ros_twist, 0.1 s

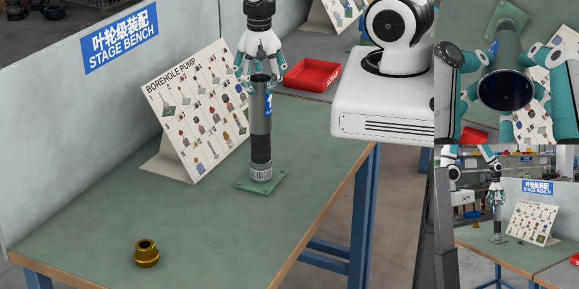R 388 -99 289, 1 0 -100, 80 -60 0, 53, tips 0 -36 146, 33 -11 146, 20 27 146, -20 27 146, -33 -11 146. Base. Camera 14 1334 951, 28 -82 -49, -95 -30 -5

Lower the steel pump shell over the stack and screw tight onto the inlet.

twist: {linear: {x: 0.000, y: -0.002, z: -0.136}, angular: {x: 0.00, y: 0.00, z: 0.00}}
gripper: {position: 0.038}
thumb: {thumb_x: 0.000, thumb_y: 0.000, thumb_z: 0.000}
index: {index_x: 0.000, index_y: 0.000, index_z: 0.000}
middle: {middle_x: 0.000, middle_y: 0.000, middle_z: 0.000}
ring: {ring_x: 0.000, ring_y: 0.000, ring_z: 0.000}
little: {little_x: 0.000, little_y: 0.000, little_z: 0.000}
cmd_vel: {linear: {x: 0.000, y: 0.000}, angular: {z: 0.00}}
